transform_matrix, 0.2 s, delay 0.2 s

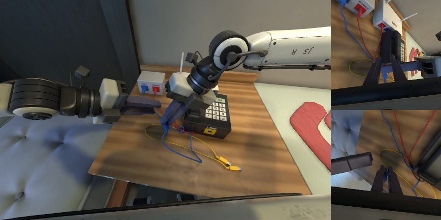R 370 -24 97, -1 46 -89, 2 -89 -46, 12. L 401 16 136, 34 -77 -54, 0 -57 82, 29. Base. Head -4 50. Camera 147 -5 423, 64 -5 -76, -7 -100 0
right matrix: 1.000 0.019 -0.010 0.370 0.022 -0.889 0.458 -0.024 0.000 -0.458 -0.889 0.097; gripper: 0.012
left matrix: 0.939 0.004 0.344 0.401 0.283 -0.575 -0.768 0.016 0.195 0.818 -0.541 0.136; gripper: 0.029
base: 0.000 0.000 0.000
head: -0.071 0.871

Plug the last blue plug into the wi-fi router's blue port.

right matrix: 1.000 0.002 -0.001 0.437 0.003 -0.822 0.569 -0.023 0.001 -0.569 -0.822 0.115; gripper: 0.000
left matrix: 0.939 0.004 0.343 0.401 0.283 -0.574 -0.768 0.016 0.194 0.819 -0.540 0.136
